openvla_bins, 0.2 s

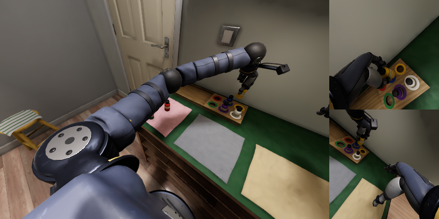R 427 43 282, 0 70 71, 60 -57 56, 96, tips 15 -12 123, 21 106 124, 4 106 125, -13 107 122, -28 104 102. L 404 -99 569, -1 71 71, -78 44 -45, 25, tips 15 -27 124, 23 -67 125, 5 -66 125, -10 -42 56, -22 -42 51. Base. Camera 488, 0 -70 -72

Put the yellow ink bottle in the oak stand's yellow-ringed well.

128 128 128 128 128 128 255 128 128 128 128 128 128 128 128 128 128 128 128 128 128 128 151 141 138 128 123 124 27 128 128 128 128 128 128 128 128 128 128 128 128 128 128 128 128 128 128
